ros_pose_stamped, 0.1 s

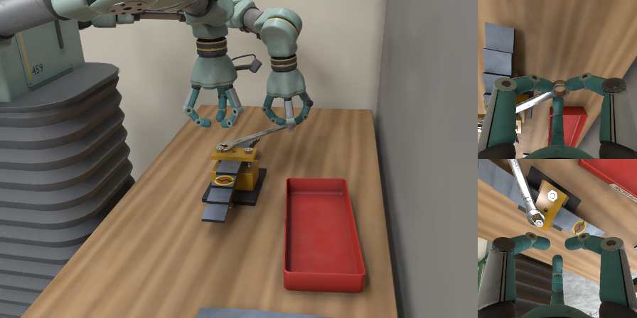R 445 45 1012, 1 0 -100, 1 -100 0, 27, tips 0 -21 133, 18 11 132, -18 11 132. L 575 219 942, 7 6 -100, 74 67 9, 23, tips 0 23 132, 16 -7 129, -16 -8 130. Base. Camera 698 -824 1368, -21 87 -44, 98 21 -4
right_pose: {position: {x: 0.4454, y: 0.0445, z: 1.0117}, orientation: {x: 1.000, y: 0.003, z: 0.003, w: 0.000}}
right_gripper: {position: 0.0266}
right_thumb: {thumb_x: 0.0000, thumb_y: -0.0212, thumb_z: 0.1329}
right_index: {index_x: 0.0184, index_y: 0.0109, index_z: 0.1325}
right_middle: {middle_x: -0.0184, middle_y: 0.0109, middle_z: 0.1325}
left_pose: {position: {x: 0.5750, y: 0.2185, z: 0.9417}, orientation: {x: 0.407, y: 0.912, z: 0.042, w: 0.018}}
left_gripper: {position: 0.0230}
left_thumb: {thumb_x: 0.0000, thumb_y: 0.0235, thumb_z: 0.1321}
left_index: {index_x: 0.0158, index_y: -0.0069, index_z: 0.1295}
left_middle: {middle_x: -0.0159, middle_y: -0.0079, middle_z: 0.1300}
base: {forward: 0.0000, left: 0.0000, turn_left: 0.000}

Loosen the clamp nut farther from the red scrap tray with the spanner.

right_pose: {position: {x: 0.4447, y: 0.0438, z: 1.0121}, orientation: {x: 1.000, y: 0.003, z: 0.003, w: 0.000}}
right_gripper: {position: 0.0269}
right_thumb: {thumb_x: 0.0000, thumb_y: -0.0211, thumb_z: 0.1330}
right_index: {index_x: 0.0187, index_y: 0.0110, index_z: 0.1326}
right_middle: {middle_x: -0.0187, middle_y: 0.0110, middle_z: 0.1326}
left_pose: {position: {x: 0.5661, y: 0.2173, z: 0.9416}, orientation: {x: 0.394, y: 0.918, z: 0.037, w: 0.016}}
left_gripper: {position: 0.0082}
left_thumb: {thumb_x: 0.0000, thumb_y: 0.0094, thumb_z: 0.1250}
left_index: {index_x: -0.0012, index_y: 0.0000, index_z: 0.1155}
left_middle: {middle_x: 0.0000, middle_y: -0.0012, middle_z: 0.1175}
base: {forward: -0.0001, left: -0.0001, turn_left: 0.000}
